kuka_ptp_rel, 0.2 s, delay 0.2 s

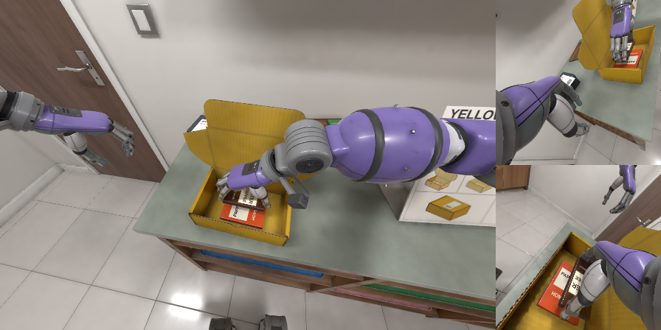R joints 107 42 -96 128 70 -49 13, 365 9 931, 0 0 -100, 23 97 0, 96, tips 15 -13 122, 21 109 123, 4 108 124, -12 108 121. L joints 65 86 -34 112 106 -63 -28, 434 320 1023, 0 0 -100, -64 76 0, 39, tips 15 -20 124, 21 -74 125, 4 -74 125, -13 -75 122. Torso joints 436. Base. Head 0 50. Camera 161 0 1315, 64 0 -77, 0 -100 0

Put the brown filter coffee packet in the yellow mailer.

R: PTP_REL {A1 -1.11, A2 -0.19, A3 -0.46, A4 -0.67, A5 -1.21, A6 0.60, A7 -0.19}
R: GRIP(91.0)
R: SET_thumb({thumb_x 0.3, thumb_y -1.1, thumb_z 0.0})
